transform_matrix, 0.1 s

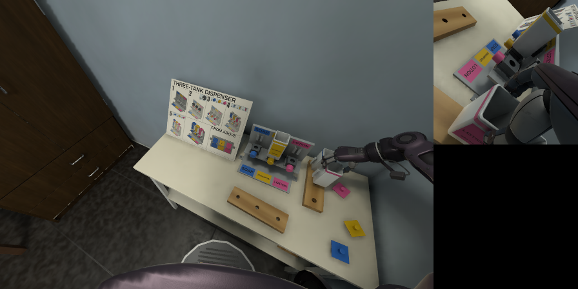R 460 -395 155, 0 0 -100, 32 95 0, 47, tips 12 8 105, 20 68 105, 5 68 105, -8 34 48, -18 34 44. Base. Head 7 52. Camera 125 5 669, 61 7 -79, 12 -99 0
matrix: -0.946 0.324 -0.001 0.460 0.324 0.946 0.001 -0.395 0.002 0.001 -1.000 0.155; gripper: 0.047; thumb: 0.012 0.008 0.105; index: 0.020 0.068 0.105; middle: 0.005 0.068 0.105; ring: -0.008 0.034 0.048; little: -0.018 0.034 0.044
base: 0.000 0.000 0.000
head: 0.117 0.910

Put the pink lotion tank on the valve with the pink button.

matrix: -0.931 0.365 -0.028 0.460 0.365 0.931 0.000 -0.392 0.026 -0.010 -1.000 0.165; gripper: 0.032; thumb: 0.014 0.032 0.101; index: 0.019 0.056 0.104; middle: 0.005 0.055 0.102; ring: -0.008 0.035 0.048; little: -0.018 0.035 0.043
